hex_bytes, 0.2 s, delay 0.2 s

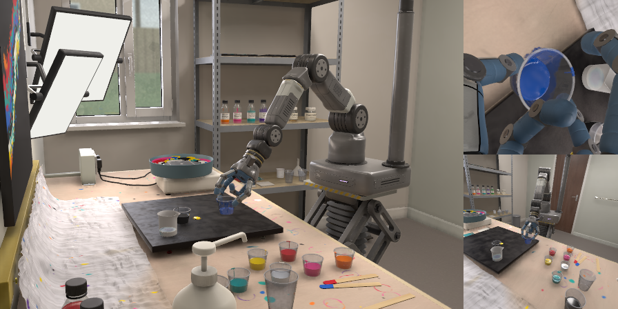R -8 339 1209, -50 74 -44, -66 -1 75, 43, tips 0 -28 123, 50 0 123, 0 29 125, 17 0 79. Camera 487, 0 17 99, 100 0 0

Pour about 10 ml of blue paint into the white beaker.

6AA5FF6DF8B07E672FC59800800800800800800800800800800800800
